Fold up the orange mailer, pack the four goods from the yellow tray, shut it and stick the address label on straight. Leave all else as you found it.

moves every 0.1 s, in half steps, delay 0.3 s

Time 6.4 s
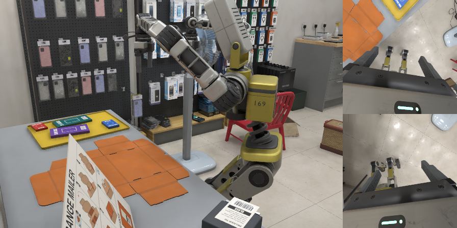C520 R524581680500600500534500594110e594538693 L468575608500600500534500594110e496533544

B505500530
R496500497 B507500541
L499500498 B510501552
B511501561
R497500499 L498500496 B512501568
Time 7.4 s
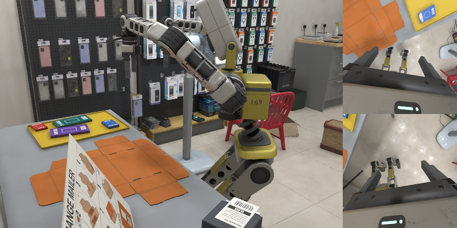C520 R485581657500600500500500600110e547538693 L456575570500600500500500600110e505533519

B512501571
B510501565
B509501557
B508500548
B506500537
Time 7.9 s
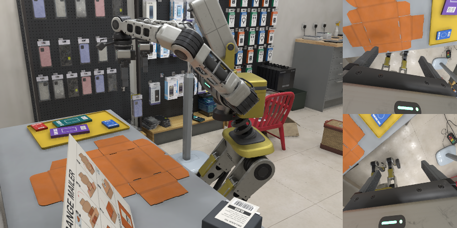C520 R462581632500600500475500597110e510537681 L456575541500600500475500597110e517533502

R501500502 L499500503 B504500526
B502500514
R502500504 L499500503
hold
hold
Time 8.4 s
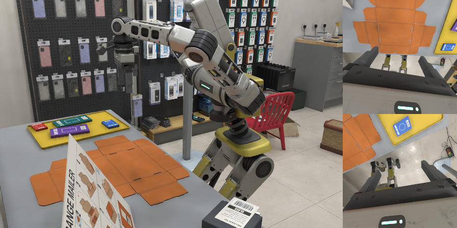C520 R452581615500600500462500592110e495538672 L459575524500600500462500592110e524533496

hold
hold
hold
R499500503498502501500
R498502508496506500500
R497506515493508499500
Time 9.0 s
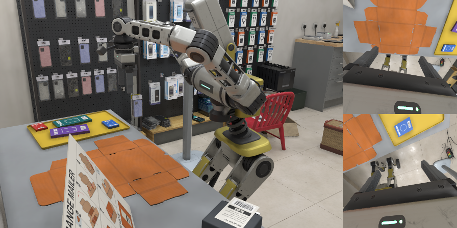C520 R453581616500600500461500592110e496538673 L459575524500600500461500592110e524533496

R497508520489512497500e510518522
R496512522486514496500e514522526
R496516522483518498500e515532533
R496520522479520495500e514544538
R496524522477520494500e514550538
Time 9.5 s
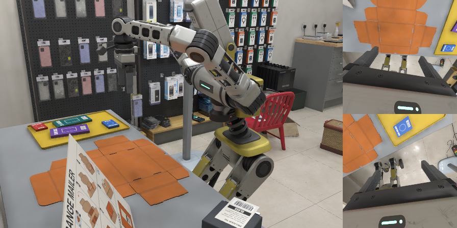C520 R452583620501600492470508595110e498542678 L459575524500600500461500592110e524533496

R496530518475520491500e511558537
R498536510471520488500e507568535
R497540499468520487500e504576532
R499544485467516486500e495584525
R502546470465512482500e486592516
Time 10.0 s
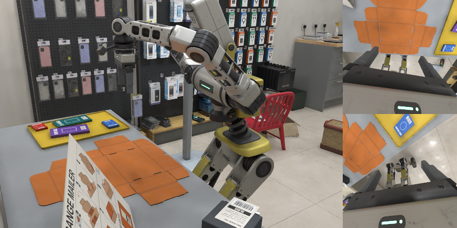C520 R451590625505595469489532594110e501557688 L459575524500600500461500592110e524533496

R505546454466508479500e479594507
R507540437466502479500e473592496
R509536423469498480500e461590482 Le499498498
R506532418474494482500e452584469
R499528421482488487500e447570460
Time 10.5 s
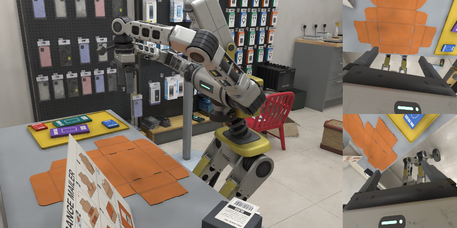C520 R452602615515578440506560580110e497581691 L459575524500600500461500592110e524533496

R492530430489486492500e446550454
R487530434496484497500e443532449
R489528433503480501500e440518444
R491526432507478505500e440510439
R493522431509478509500e443500435
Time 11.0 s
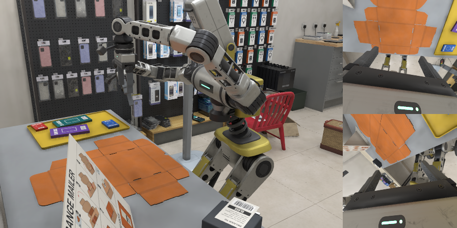C520 R451610595530567432505570571110e482598680 L459575524500600500461500592110e524533496

R495520432513478511500e444484433
R496518434516478514500e448474433
R497516440520478516500e452464432
R495512448522480520500e459460431
R492510455523482522500e466454437
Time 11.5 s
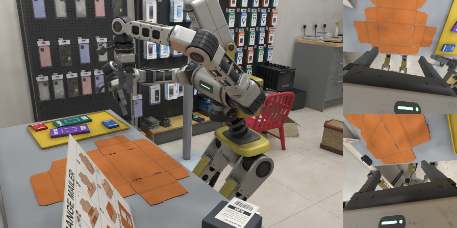C520 R449617574538578449481560578110e467597662 L459575524500600500461500592110e524533496

R489508463524484523500e471448438
R484504470525486525500e479442443 Le500500500
R481498478525488525500e485440447
R478496485524490523500e491446453
R475492491521492523500e495448457
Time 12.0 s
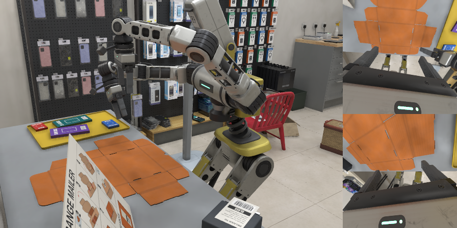C520 R447619564528592472460538584110e458584645 L459575524500600500461500592110e524532496

R475490495521494523500e499452464
R477492499519496522500e501458468
R479490500516496517500e503464476
R480488501512498514500e504470482
R485490501509498513500e504478486
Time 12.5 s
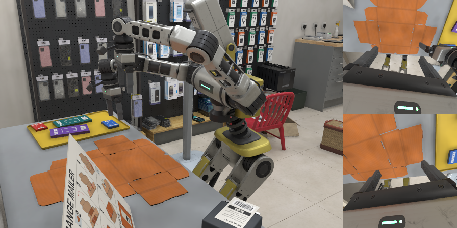C520 R440617562509599493449510585110e457570634 L459575524500600500461500592110e524533496

R489494501506498508500e503484489
R495496503505500504500
R498498501
hold
hold
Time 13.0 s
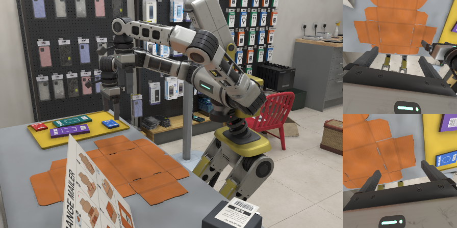C520 R437615563499600501447498585110e458565631 L459575524500600500461500592110e524533496

R495504498500500500460 L502506495500500500460
R470518491500500500460 L508530464500498500460
R443534483500500500460 L514556429500494500460
R429542477500500500467 L518570411500494500473
R427542478 L518572411499494498500e531520436
R428542480 L520570414499494498500e531522443
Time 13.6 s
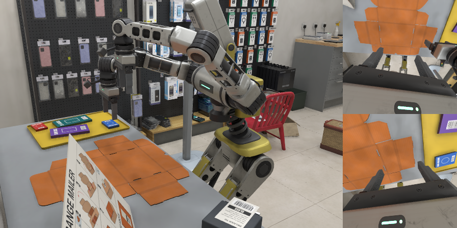C520 R432617561499600502447498585070e457567627 L460579519500600500460500592062e527535489

R432540480 L519570413500494500500e530526445
R456526485 L519572413500494500500
L519570413500494500500
L520570414497494499500e524550447
L519570413497494499500
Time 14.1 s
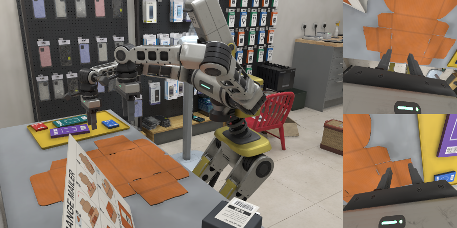C520 R414628556500600502447498585044e456574613 L465598495500600500455500589044e535542473

L518570411500494500500e524552455
L519570413500494500500e521556459
L519572413497494499500
L517566418497494499500
L511540449
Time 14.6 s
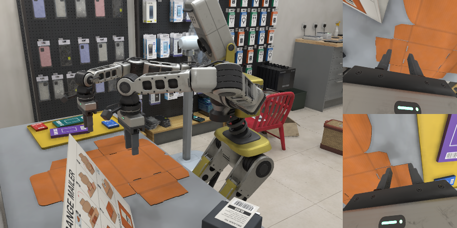C520 R413628555499600501447498585044e456574613 L470617472501600499450501587044e541556460

hold
hold
hold
L500500500
hold
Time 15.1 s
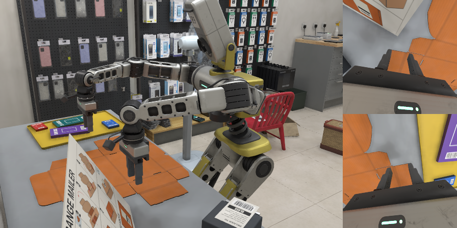C520 R413628555499600501447498585044e456574613 L473629458501600498447502585044e544561457

R496522497 L496520497
R492558493 L491558496
R489582492 L489582492
R490582494 L492582493
R496566497 L496564497
R499548498 L498546501
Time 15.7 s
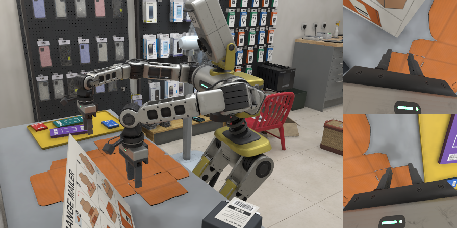C520 R412636555499600502447498585044e456579611 L472637457502600498447502585044e541566456

R500528500 L500528500e498522496
L500512500
R500506500
hold
hold
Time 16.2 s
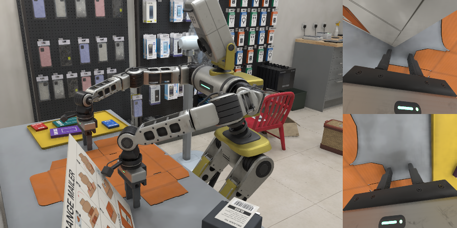C520 R411649554499600501447498585044e457585609 L471649457501600498447502585044e539572456

R505504493 L497504506
R509500486 L491502514
R509500486 L491502514
L497500506
R503492496 L497494504
R503482496 L498484505
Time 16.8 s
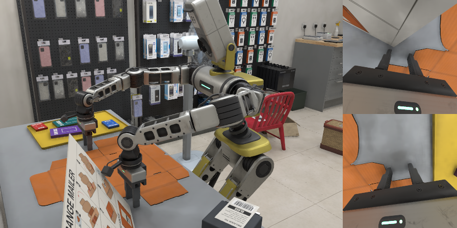C520 R412649552499600501447498585044e457585608 L470649458501600498447502585043e538572457

R503472494 L497470506
R506464490 L494464510
R509460486 L490460515
R510462485 L491462516
R502482499 L500480500
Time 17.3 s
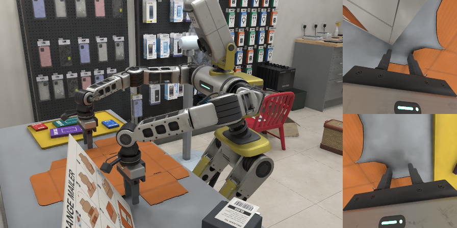C520 R412645552499600502448497585044e457582608 L470645459502600498447503585044e538570457

R489506517 L511506483
R486538521499500498500 L514538479
R492554511 L508554489
R501538497 L498538501
R508506489 L492506511
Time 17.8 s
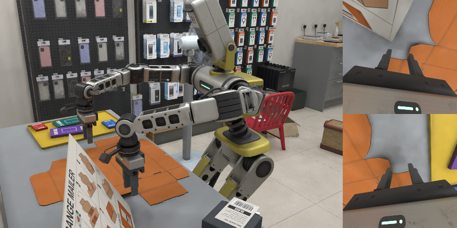C520 R412641553499600502447498585044e457582609 L470641458501600498447502585044e540570456

R510478485 L491476516
R509462484 L489462517e495478507
R515456474 L485458526e488476511
R522458465 L479458534e484480513
R527468456 L473466544e480480518
